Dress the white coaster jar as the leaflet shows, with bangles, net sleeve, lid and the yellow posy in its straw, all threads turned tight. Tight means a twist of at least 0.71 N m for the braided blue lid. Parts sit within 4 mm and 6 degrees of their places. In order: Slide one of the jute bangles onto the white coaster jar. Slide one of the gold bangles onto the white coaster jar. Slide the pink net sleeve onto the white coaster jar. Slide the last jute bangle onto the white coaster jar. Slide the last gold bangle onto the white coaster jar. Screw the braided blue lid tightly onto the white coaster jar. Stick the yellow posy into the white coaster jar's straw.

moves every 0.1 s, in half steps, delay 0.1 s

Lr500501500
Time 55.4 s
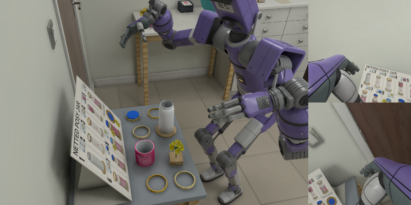C538 R473636542492551414405523522096t515488623i521606624m504606625r487607622e523667617 L547629405426558534562538569096t515512623i521394624m504394625r487393622e623681416

L500504500497502500500t500496501i500505501m500505500r500505500
L497508500492506503500r500505500
L496516498484510505500t500496501i500505501m500505500r500505500
L495522497478514507500t500497501i500501500m500501500r500504500
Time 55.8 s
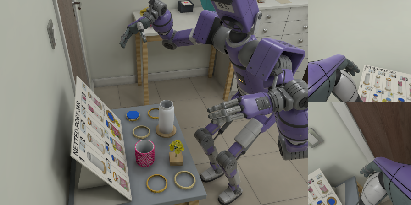C538 R473636542492551414405523522096t515488623i521606624m504606625r487607622e523667617 L546631405426559534564544564094t515508624i521400625m504399625r488398622e623683418

L492526496471520508500t500490502i500505501m500502500
L492530496463526511500t500497500i500502500m500503500
L491534495454530513500t500493501i500504501
L489538496450534514500t500485501i500509501m500506500
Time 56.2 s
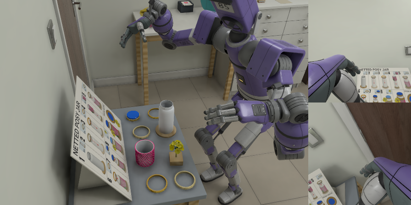C538 R473636542492551414405523522096t515488623i521606624m504606625r487607622e523667617 L545637404427562531569562537084t515502625i521403626m504402625r488401622e621688422

L488542494448536515500t500499500i500501500m500501500
L488546494446536515500t500507498i500496499m500499500e476512511
L488548494446536515500e474506505
L488548494447536514500t500506499
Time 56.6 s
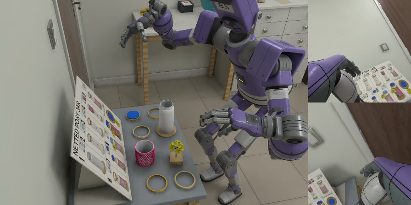C538 R473636542492551414405523522096t515488623i521606624m504606625r487607622e523667617 L542646402428565525565575493085t515502625i521403626m504402625r488401622e616691424

L487552493447538514500
L485554491447538514500
L485556491450538514500
L485560491448538515500
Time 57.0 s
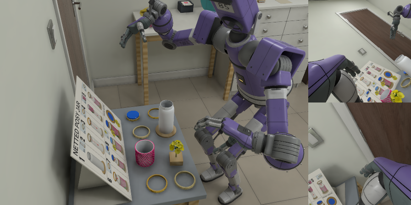C538 R473636542492551414405523522096t515488623i521606624m504606625r487607622e523667617 L539658401428566521549570448087t515504625i521402626m504402625r488401622e612689423

L485562491448538515500
L484564490448540515500e503474478
L484566490448538515500e522464467
L484568490450538517500e522462467
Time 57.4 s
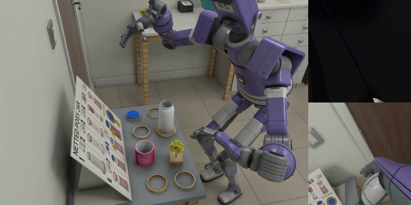C538 R472636542492551414405523522096t515488623i521606624m504606625r487607622e523667617 L536672399426564518521548415087t515504625i521402626m504402625r488401622e613684418

L485566491452536517500e507468474
L485562491456534515500e498474481
L485552494461530513500e495476484
L489542496467524510500e497480487
